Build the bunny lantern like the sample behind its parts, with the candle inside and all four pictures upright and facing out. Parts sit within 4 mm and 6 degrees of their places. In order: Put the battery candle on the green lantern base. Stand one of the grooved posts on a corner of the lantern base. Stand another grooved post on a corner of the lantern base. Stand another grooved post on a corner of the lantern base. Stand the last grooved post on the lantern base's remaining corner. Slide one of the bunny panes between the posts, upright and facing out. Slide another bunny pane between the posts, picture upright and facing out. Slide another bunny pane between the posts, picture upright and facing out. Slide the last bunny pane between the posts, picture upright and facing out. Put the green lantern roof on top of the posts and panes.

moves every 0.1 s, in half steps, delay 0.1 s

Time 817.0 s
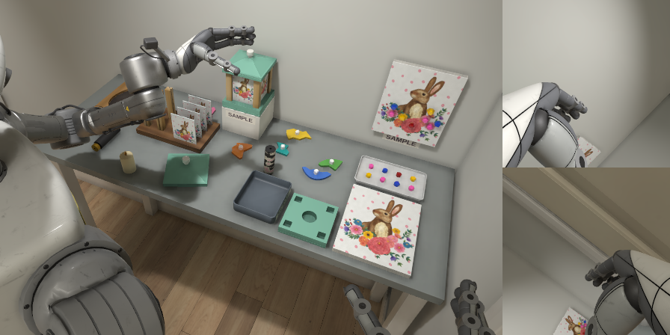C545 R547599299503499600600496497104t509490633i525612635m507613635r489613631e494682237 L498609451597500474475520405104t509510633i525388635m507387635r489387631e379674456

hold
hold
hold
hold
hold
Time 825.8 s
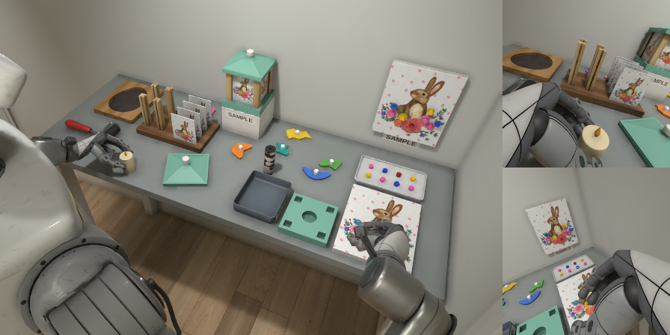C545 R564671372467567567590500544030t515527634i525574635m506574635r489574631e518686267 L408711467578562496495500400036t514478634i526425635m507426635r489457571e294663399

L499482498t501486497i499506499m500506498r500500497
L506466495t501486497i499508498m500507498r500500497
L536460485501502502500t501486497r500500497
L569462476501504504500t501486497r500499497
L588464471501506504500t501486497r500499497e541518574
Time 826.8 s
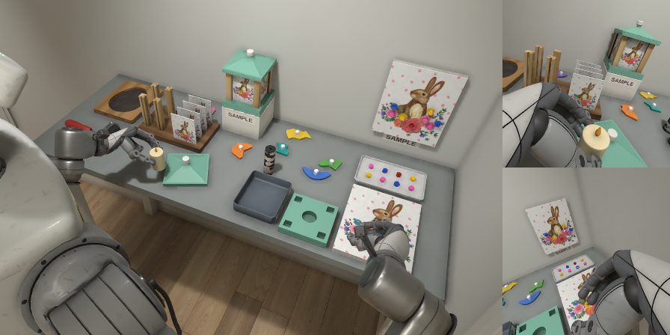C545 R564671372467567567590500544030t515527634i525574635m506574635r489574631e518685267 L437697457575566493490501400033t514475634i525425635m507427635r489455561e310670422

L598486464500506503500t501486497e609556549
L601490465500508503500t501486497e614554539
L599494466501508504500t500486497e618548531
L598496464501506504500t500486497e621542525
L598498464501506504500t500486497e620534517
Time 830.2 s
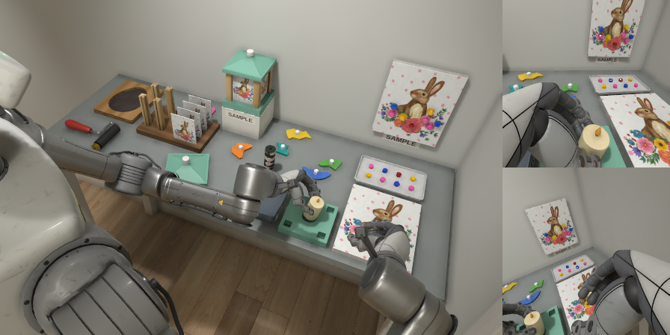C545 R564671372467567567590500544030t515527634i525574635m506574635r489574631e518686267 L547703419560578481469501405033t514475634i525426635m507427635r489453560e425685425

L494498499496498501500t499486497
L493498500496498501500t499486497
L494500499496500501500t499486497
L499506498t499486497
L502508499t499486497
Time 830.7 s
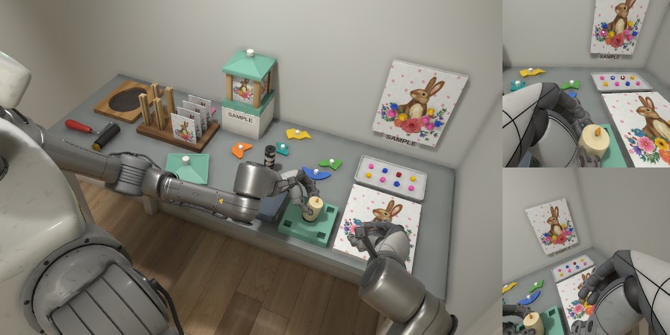C545 R564671372467567567590500544030t515527634i525574635m506574635r489574631e518686267 L547703419560577479471497404033t514475634i525425635m507427635r489453560e425685424

L502504499499498498500t499486497
L497502500498498494500t499486497
L493504500497500490500t499486497
L491504502497500490500t499486497
L491504502496500491500t499486497
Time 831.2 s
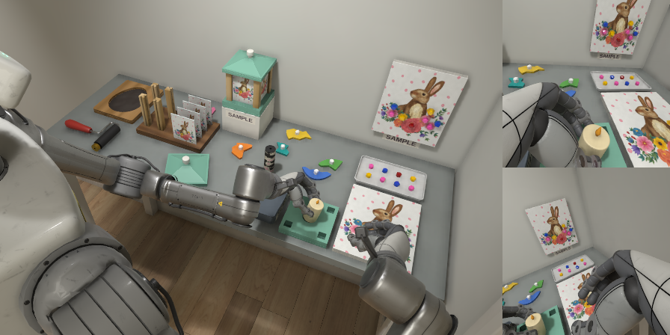C545 R564671372467567567590500544030t515527634i525574635m506574635r489574631e518686267 L547705419563575478471497404033t514475634i526425635m507427635r489453560e423686423

L491504502496500488500t499486497
L491504502496500488500t499486497
L490504503496500488500t499486497i500508498
L490506503496500488500t499486497
L491510502496500491500t499486497
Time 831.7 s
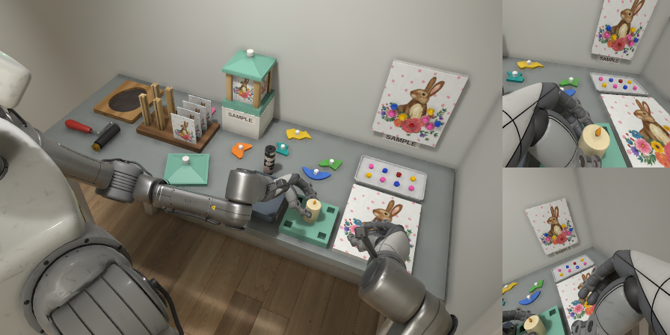C545 R564671372467567567590500544030t515527634i525574635m506574635r489574631e518686267 L546706420569568476471496404033t514475634i526426635m507427635r489453560e418690422

L493516500498500494500t499486497e490504500
L496514501t499486497e495502504
Lt499486497
Lt499486497
Lt499486497
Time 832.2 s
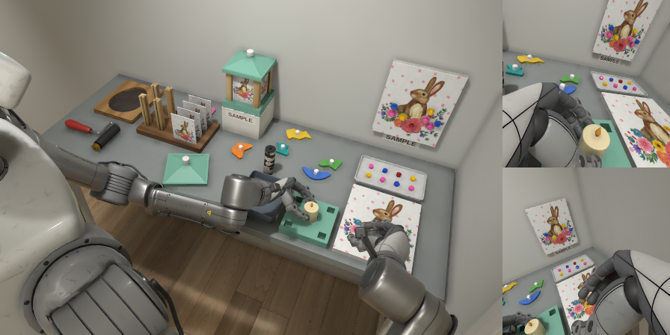C545 R564671372467567567590500544030t515527634i525574635m506574635r489574631e518686267 L545709420573564475470496405033t514475634i527426635m507427635r489453560e415692422

Lt499486497
Lt500493499i499504499m500503499
Lt500501500i500501500m500501500
Li500499500m500499500
hold
Lt500500499i500499500m500498500
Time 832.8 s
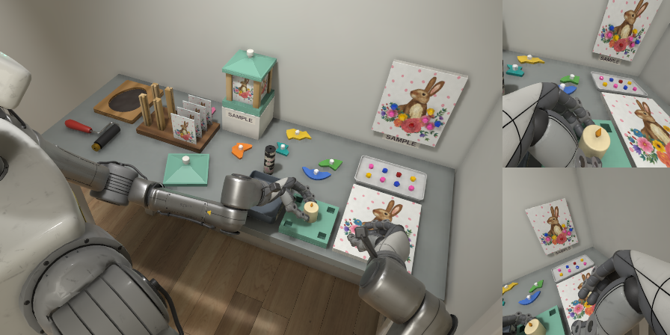C545 R564671372467567567590500544030t515527634i525574635m506574635r489574631e518686267 L545709420573564475470496405036t514478634i527425635m507426635r489453560e415692422

Lt500501500i500499500
Lt499505500i500495500m500495500
Lt499506500i500492500m500491500r500502505
Lt499504500i499494500
Lt500501500i499497500r500501506
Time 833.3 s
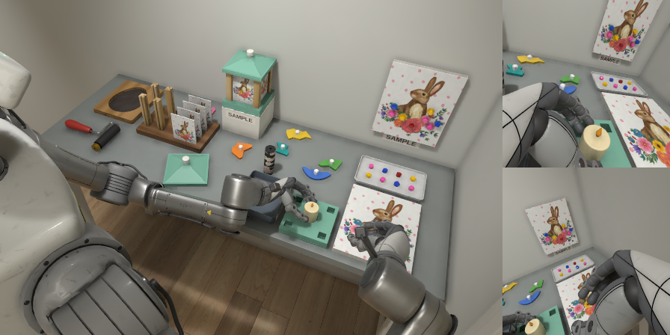C545 R564671372467567567590500544030t515527634i525574635m506574635r489574631e518686267 L545709420573564475470496405048t513482634i527418635m507418636r489454563e415692422

Lr500501506
hold
L497488500r500501503
L497470500
L486450508500498500500t501497500i500504500m500504500
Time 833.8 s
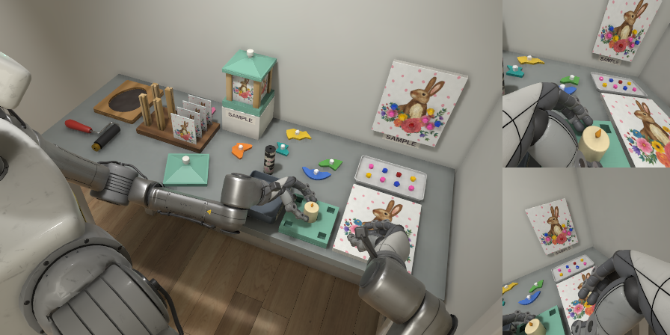C545 R564671372467567567590500544030t515527634i525574635m506574635r489574631e518686267 L545708420573564475471496405050t513483634i526416635m507416636r489456571e415692422

L467434520500492500500t501495500i500505500m500505500r500500501
L445436533499484498500i500505500m500505500e479492528
L423452547500476497500t501496501i500505500m500505500e460498530
L410466557502472499500e450510517
L407472559502470499500t500500501i500501500m500501500e450516507
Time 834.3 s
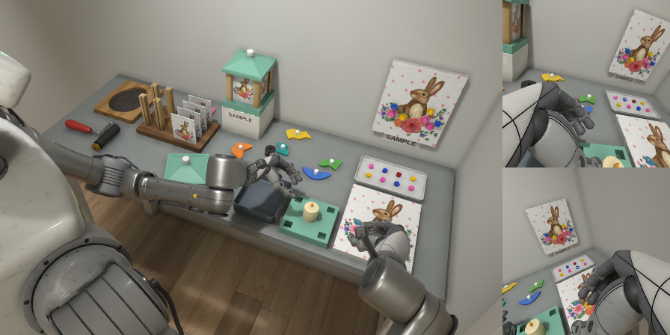C545 R564671372467567567590500544030t515527634i525574635m506574635r489574631e518685267 L532694429576563485484496401038t514477634i526423635m507423636r489456572e410691428

L409472558500470497500t500495499i500503500m500503499r500500499e451514504
L409472558500470497500t500498500i499500500m500501500r500501500e452512503
L407470559502470499500i500499500e455510504
L409470558502470499500i500499500e458506504
L408472561502468499500e461504504
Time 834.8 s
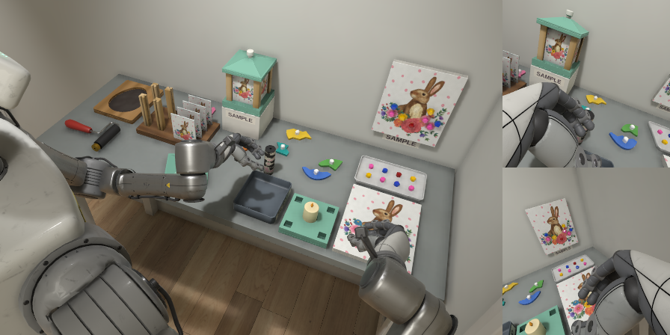C545 R564671372467567567590500544030t515527634i525574635m506574635r489574631e518686267 L508686445578562506511497401034t514475635i525424635m507425635r489457572e396695429

L408472561502468499500r500499500e462504503
L409474558502470499500e462504503
L409478558502470499500e461502504
L407484562502468499500e458500504
L405492563502468499500e454500502
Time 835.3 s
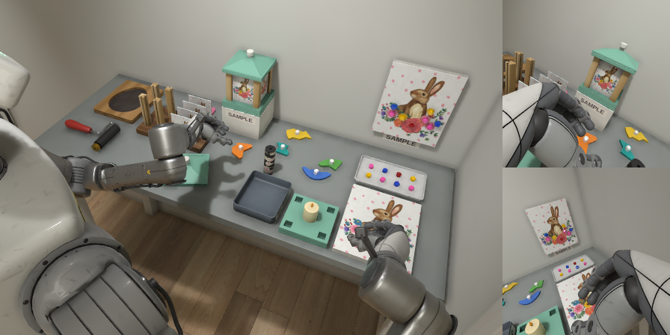C545 R564671372467567567590500544030t515527634i525574635m506574635r489574631e518686267 L484679462575561528537497407034t514475635i525424635m507424635r489456572e384696430

L407498562502468499500e451500502
L407500562504470499500e451500502
L407500562503470500500e453500500
L407500562502468499500e454498499
L407500562502468499500e457494500
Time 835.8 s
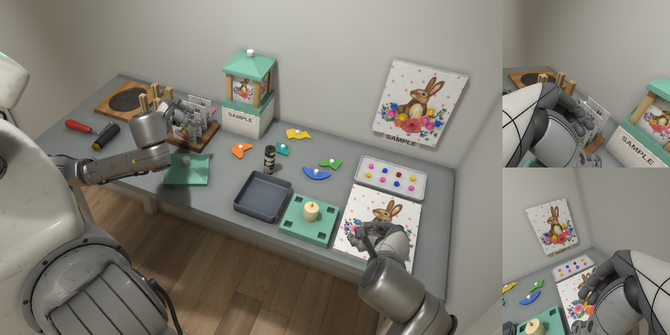C545 R564671372467567567590500544030t515527634i525574635m506574635r489574631e518686267 L459679480565559548561498421034t514475635i525424635m507424635r489456572e371696431

L407502562503468500500e458494501
L407500562503470500500e461494502
L408500561503470500500e464492502
L408500561503468500500
L407500562503468500500
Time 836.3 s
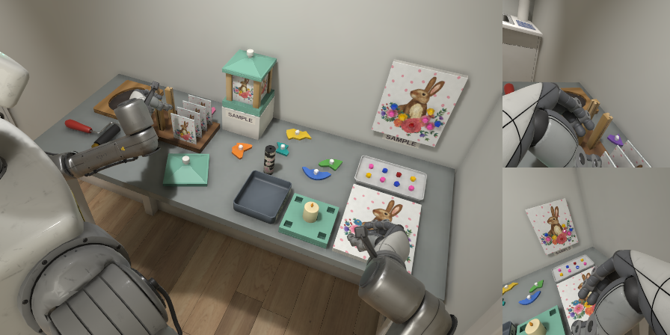C545 R564671372467567567590500544030t515527634i525574635m506574635r489574631e518686267 L434679497549558565580499440034t514475635i525424635m507424635r489456572e359694431

L409502563503470500500
L413502560503470500500e493506488
L433510550503476500500e508514481
L467528532
L491530514503494500500
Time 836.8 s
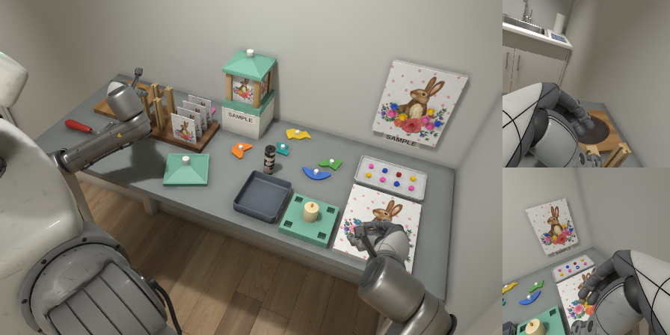C545 R564671372467567567590500544030t515527634i525574635m506574635r489574631e518686267 L413681513533557576592499460034t514475635i525424635m507424635r489456572e355694428

L498514504
hold
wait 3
L499500498
L500500497
hold
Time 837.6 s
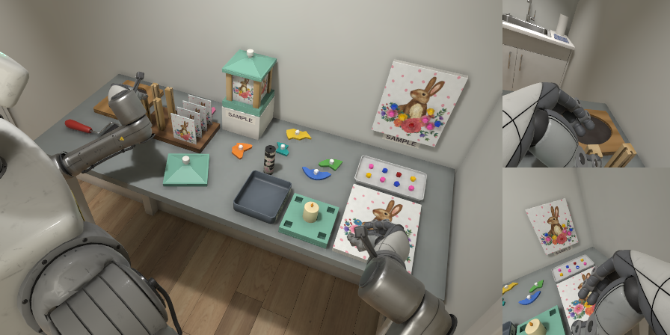C545 R564671372467567567590500544030t515527634i525574635m506574635r489574631e518686267 L413684514532556577593500462034t514475635i525424635m507424635r489456572e355696426

hold
hold
L502514506
L507530512499502498500
L505534514
L502530509
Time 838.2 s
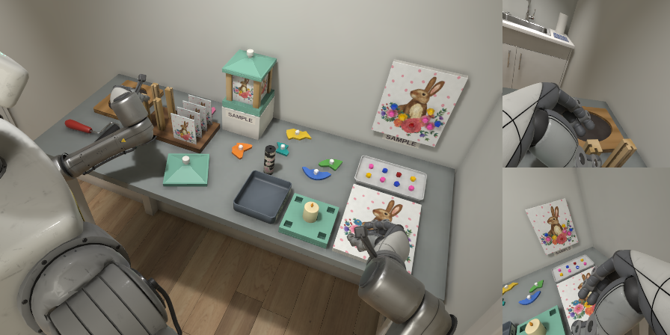C545 R564671372467567567590500544030t515527634i525574635m506574635r489574631e518686267 L414687515532556576592500462034t514475635i525424635m507424635r489456572e356696425

L500518503
hold
hold
Lt501496500i500502500m500502500
Lt501493500i500505500m500505500
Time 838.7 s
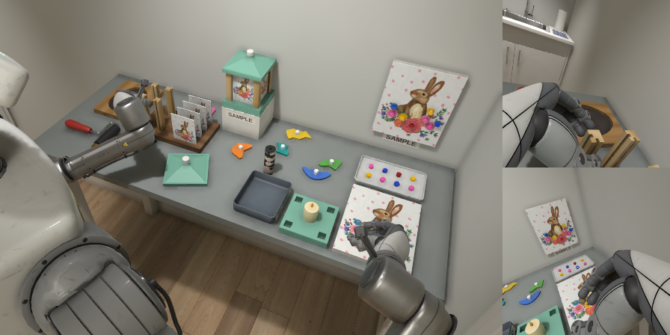C545 R564671372467567567590500544030t515527634i525574635m506574635r489574631e518686267 L415691516533556576592499461034t514475635i525425635m507425635r489456572e356697424

Lt501493500i500505500m500505500
Lt501494500i500505500m500505500
Lt501495500i500505500m500505500
Lt501495500i500505500m500506500
Lt500499500i500506500m500501500
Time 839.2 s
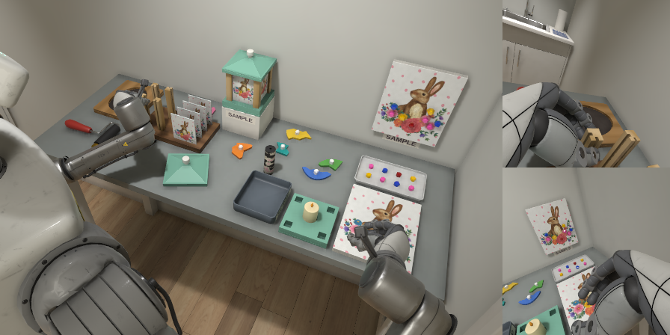C545 R564671372467567567590500544030t515527634i525574635m506574635r489574631e518686267 L415691516533556576592499461018t516466635i526432636m507432636r489456572e356697424

Lt501492498i500503499m499503499r500500499
Lt502485495i499504498m499505497r500500497
Lt502480493i498507497m499508496r500500497
L497496500t502482494r500500497
L497480500t502483494i499510497m500510496r500500497e501492514
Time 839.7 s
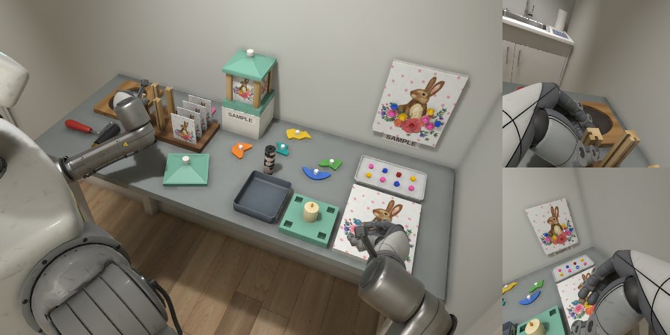C545 R564671372467567567590500544030t515527634i525574635m506574635r489574631e518686267 L415691517533556576592499461015t516464634i525433636m506433635r489456569e356697424

L499460498t501483494r500500497e502488523
L497432500498506501500t501483494r500500497
L496410501497514500500t501482494r500499497
L496394501497518500500t501482494i498509497r500499497e495470546
L500388500497522500500t501482494r500499497e496462555
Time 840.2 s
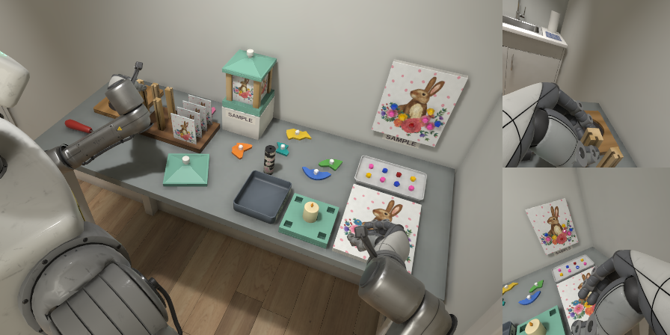C545 R564671372467567567590500544030t515527634i525574635m506574635r489574631e518686267 L415675517538557573589499455015t516464634i526433635m507433635r489455564e355694430

L511392494494524499500t501482494e507460557
L525398484494526499500t501482494r500499498e521462554
L552420469494528499500t501482494e538472547
L573446458494528499500t501482494r500499499e552482536
L586472451496526501500t501482494e558492521
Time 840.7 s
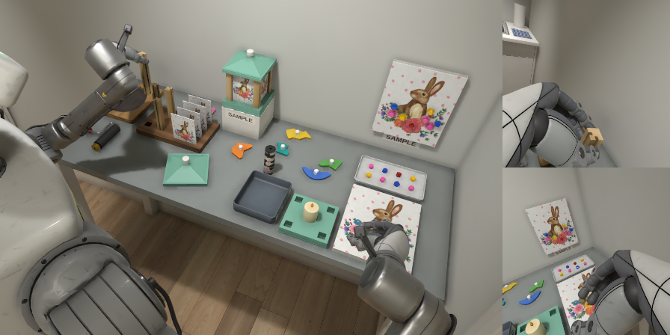C545 R564671372467567567590500544030t515527634i525574635m506574635r489574631e518686267 L424651512554560559576495436015t516464634i526433635m507433635r489454560e359684444

L590488447497524500500t501482494e560498513
L594498445496522498500t501482494e563502508
L592500446494522499500t501482494e565500504
L592498446496524501500t501482494e566498501
L592496446496524501500t501482494e566496501
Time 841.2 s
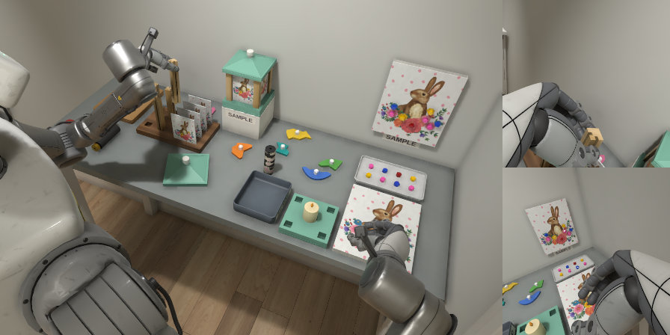C545 R564671372467567567590500544030t515527634i525574635m506574635r489574631e518686267 L449648497564562544561493421015t516464634i526433635m507433635r489454560e375683447

L592498446494522499500t501482494e567496500
L593498448494522499500t501482494e568494497
L592500449496524501500t501482494e564494495
L591500447496524501500t501482494e561494492
L591504447496524501500t501482494e559494489
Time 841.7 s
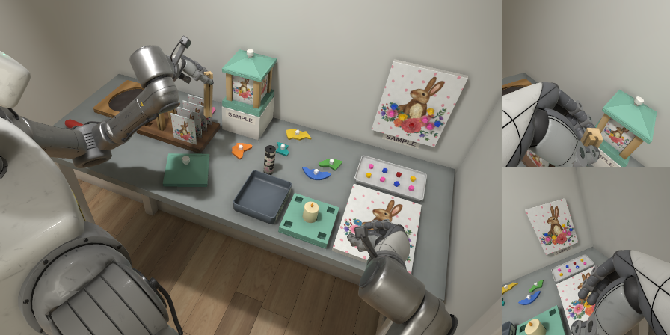C545 R564671372467567567590500544030t515527634i525574635m506574635r489574631e518686267 L475649482571565528544490410015t516464634i526433635m507433635r489454560e393681447

L590508447496524501500t501483494e558494487
L590512447496524501500t501483494e554494485
L590516450496522501500t501482494e550494483
L590520450497522502500t501482494e547494482
L587522450497524502500t501482494e544494482
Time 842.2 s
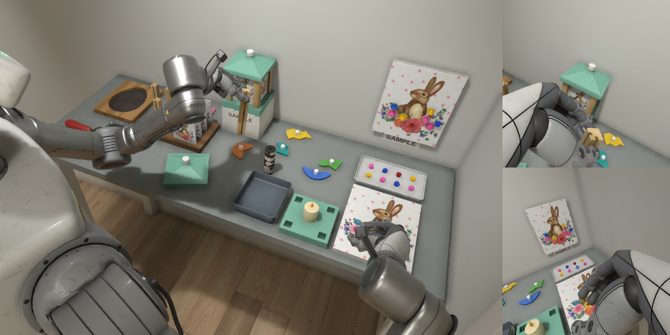C545 R564671372467567567590500544030t515527634i525574635m506574635r489574631e518686267 L501652467574567510524487404015t516464634i526433635m507433635r489454560e409680443

L587526450496524501500t501482494e541494482
L588530451496522501500t500482494e540494480
L587534453496522501500t500482494e538494481
L586536451497524502500t500482494e532482496
L584538452498522501500t500482494e529474508
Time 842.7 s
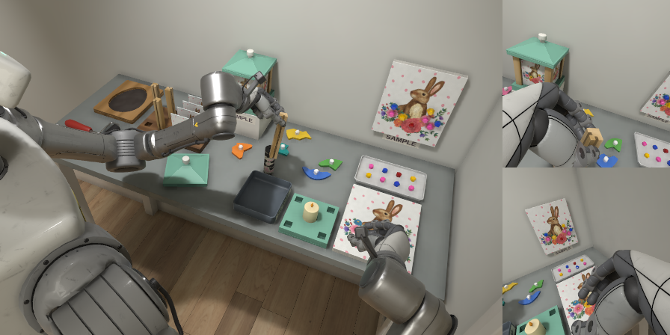C545 R564671372467567567590500544030t515527634i525574635m506574635r489574631e518686267 L526660453572569492504485401015t516464634i526433635m507433635r489454560e421678438

L584538455498522501500t500482494e532474503
L585540454497524502500t500482494e536466505
L587540453497524502500t500483494e540452513
L585540454496522501500t500483494e544450509
L584540455496522501500t500482494e552462489
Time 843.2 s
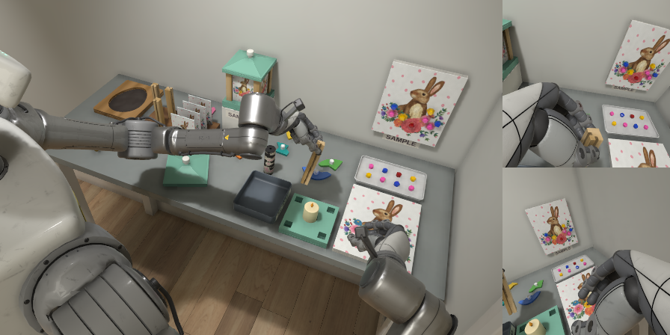C545 R564671372467567567590500544030t515527634i525574635m506574635r489574631e518685267 L550672439566571476483483403015t516464634i526433635m507433635r489454560e431668440

L582538456497520502500t500482495m499508497e557470470
L574536459497520502500t500482495
L548536474498514501500t500482494
L518534491t500482494
L502520499t500482494
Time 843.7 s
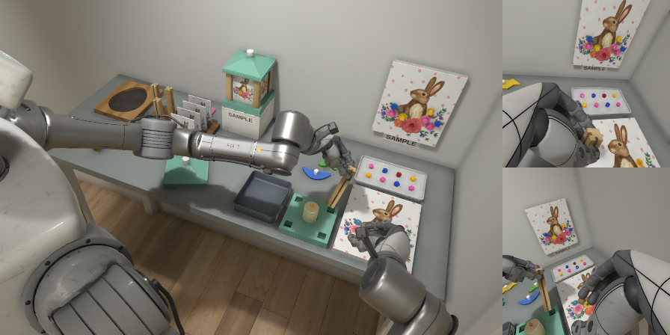C545 R565671372467567567590500544030t515527634i525574635m506574635r489574631e518686267 L569682429559572464468480407015t516464634i526433635m507433635r489454560e443661434

Lt500483494
Lt500483494
Lt500483494
Lt500483494
Lt500483494
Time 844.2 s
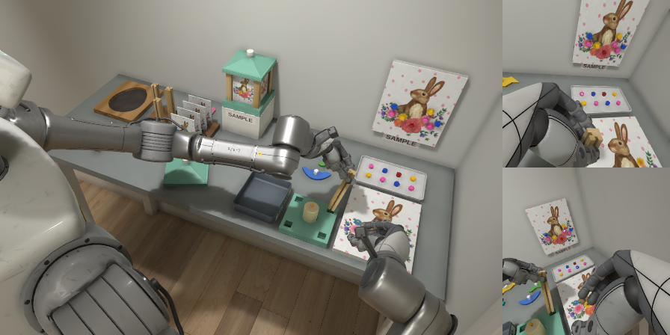C545 R564671372467567567590500544030t515527634i525574635m506574635r489574631e518686267 L569684428560572464468480407015t516464634i525433635m507433635r489454560e443662432

L494498502t499483494
Lt499483494
L494496502t499483494
Lt499483494
L497498500t499483494
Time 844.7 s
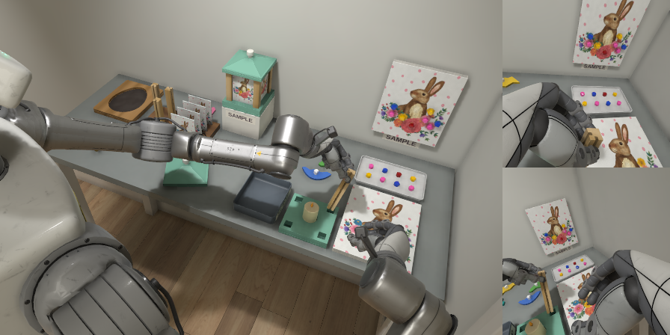C545 R564671372467567567590500544030t515527634i525574635m506574635r489574631e518686267 L569684429560571464468480407015t516464634i525433635m507433635r489454560e443662433

Lt499483494
L497502500502500499500t499483495
L498510497504502499500t499483495
L499514498504502499500t499483495
L500512500t499483494
L501508502t499483494
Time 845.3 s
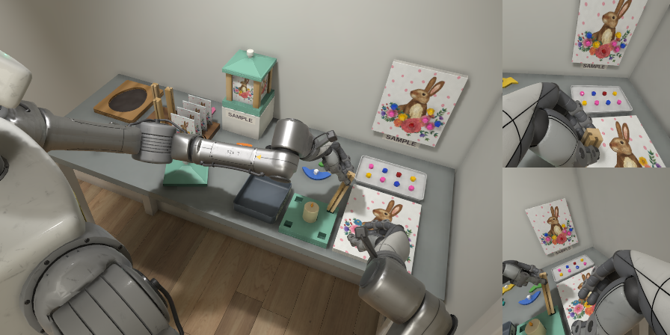C545 R564671372467567567590500544030t515527634i525574635m506574635r489574631e518686267 L569686429560572465467482407015t516464634i525433635m507433635r489454560e443663432

L505504504t499483494
L505500504502500499500t499483494
L500498500502500496500t499483495
L493500498502498493500t498483495
L488500497503498490500t498483495
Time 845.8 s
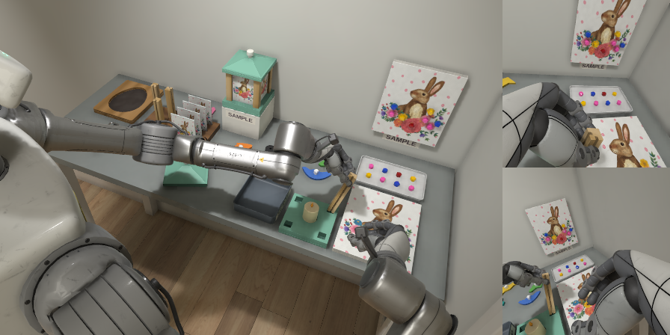C545 R564671372467567567590500544030t515527634i525574635m506574635r489574631e518686267 L571688429561572466467483407015t516464634i525433635m507433635r489454560e444663431

L485498496504500489500t498483494
L484498495504500489500t498483494e482516506
L484498495506500488500t498483494
L484500495504500489500t498483495
L485500494503500488500t498483495
